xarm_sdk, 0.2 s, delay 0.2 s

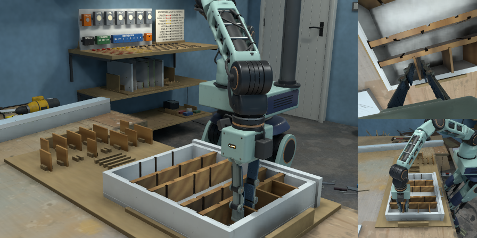R 523 400 849, 0 0 -100, -100 2 0, 24. Base. Camera 1201 867 1268, -69 -67 -26, -70 72 1
arm.set_servo_cartesian([522.7, 399.6, 849.4, -179.9, -0.1, -91.0])
arm.set_gripper_position(148)
base.move(0.0, 0.0, 0.0)

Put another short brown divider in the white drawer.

arm.set_servo_cartesian([517.1, 385.1, 895.2, -179.8, -0.1, -91.0])
base.move(-0.1, 0.0, 0.0)
